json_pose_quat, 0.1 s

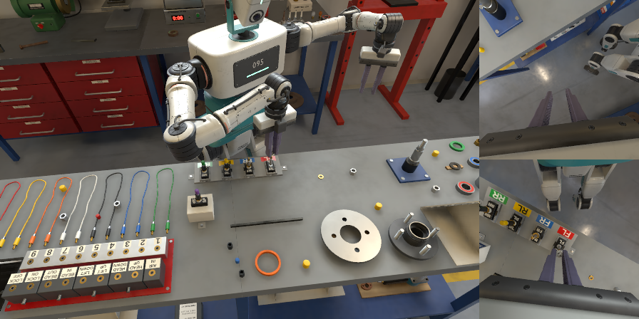R 346 -98 96, 0 0 -100, 21 98 0, 16. L 360 400 142, 0 0 -100, -79 -61 0, 34. Base. Camera 839 -594 797, -55 40 -73, 61 79 -3
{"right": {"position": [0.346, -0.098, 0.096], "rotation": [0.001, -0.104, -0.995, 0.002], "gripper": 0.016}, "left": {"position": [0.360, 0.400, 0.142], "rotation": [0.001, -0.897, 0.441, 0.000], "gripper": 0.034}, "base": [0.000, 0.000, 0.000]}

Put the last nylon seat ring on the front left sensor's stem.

{"right": {"position": [0.346, -0.099, 0.095], "rotation": [0.001, -0.103, -0.995, 0.000], "gripper": 0.000}}
